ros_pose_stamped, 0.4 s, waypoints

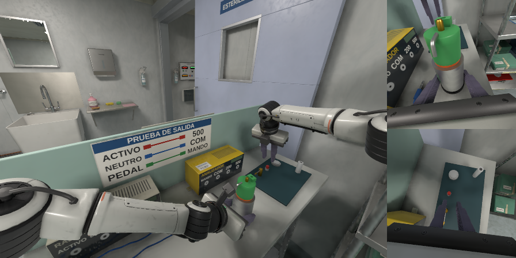R 604 -531 994, 14 -35 -93, -92 -39 1, 28. L 453 -291 915, 33 -76 -56, -92 -40 0, 67. Base. Camera 159 -27 1368, 89 -27 -38, -29 -96 0
right_pose: {position: {x: 0.6044, y: -0.5312, z: 0.9935}, orientation: {x: 0.818, y: -0.543, z: 0.157, w: 0.108}}
right_gripper: {position: 0.0278}
left_pose: {position: {x: 0.4528, y: -0.2915, z: 0.9153}, orientation: {x: 0.740, y: -0.482, z: 0.392, w: 0.258}}
left_gripper: {position: 0.0674}
base: {forward: 0.0000, left: 0.0000, turn_left: 0.000}

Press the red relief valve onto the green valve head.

right_pose: {position: {x: 0.6355, y: -0.5744, z: 0.9634}, orientation: {x: 0.849, y: -0.474, z: 0.203, w: 0.113}}
left_pose: {position: {x: 0.4528, y: -0.2915, z: 0.9155}, orientation: {x: 0.740, y: -0.482, z: 0.392, w: 0.257}}
left_gripper: {position: 0.0594}
base: {forward: 0.0001, left: 0.0000, turn_left: 0.000}
